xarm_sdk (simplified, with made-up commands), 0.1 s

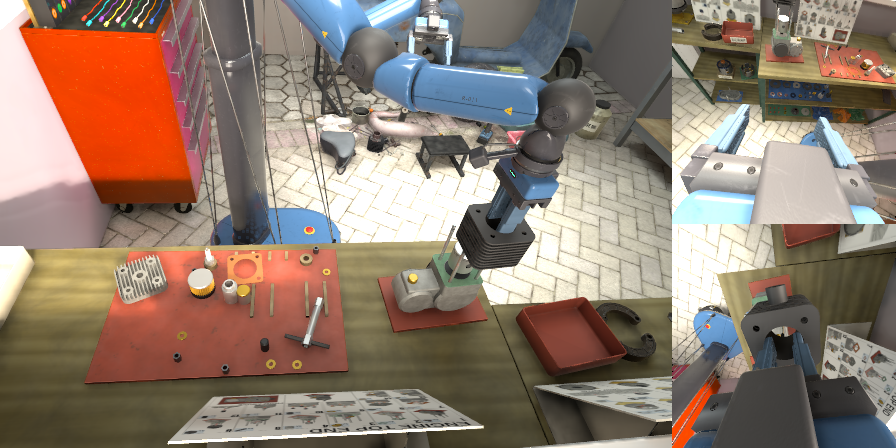R 703 -356 316, 0 1 -100, 58 -81 -1, 27. L 410 188 316, 33 -77 -55, -92 -39 0, 94. Base. Camera 612 -946 803, -24 65 -72, 90 43 8
right.set_servo_cartesian([703.1, -355.6, 316.3, -179.6, -0.4, 35.7])
right.set_gripper_position(240)
left.set_servo_cartesian([410.1, 188.2, 315.8, 180.0, -56.9, -67.0])
left.set_gripper_position(850)
base.move(0.0, 0.0, 0.0)

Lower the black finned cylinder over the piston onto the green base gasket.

right.set_servo_cartesian([686.5, -337.3, 323.7, -179.7, -0.5, 35.8])
right.set_gripper_position(335)
left.set_servo_cartesian([407.8, 189.5, 316.5, 180.2, -57.1, -67.1])
base.move(-0.2, -0.1, 0.0)
